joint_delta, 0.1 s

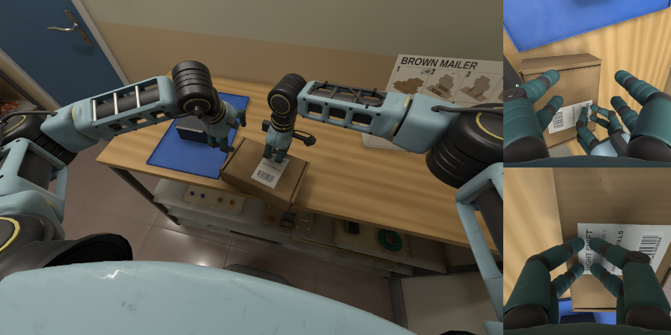R joints 91 8 -101 78 91 -79 -96, 482 25 948, 3 0 -100, -97 23 -3, 4, tips 19 -10 131, 19 10 131, -19 11 131, -19 -11 132. L joints 63 55 -63 127 -119 87 52, 470 161 1022, 41 -10 -91, 88 -21 42, 63, tips 19 40 131, 19 -40 131, -19 -39 131, -19 39 131. Torso joints 741. Base. Head 14 57. Camera 122 18 1427, 52 13 -84, 24 -97 0

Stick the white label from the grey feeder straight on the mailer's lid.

R506503502520503489501510t500497500i500507501m500502500r500503498 L500500500501500500500501t500500500i500500500m500500500r500500500 B500500500
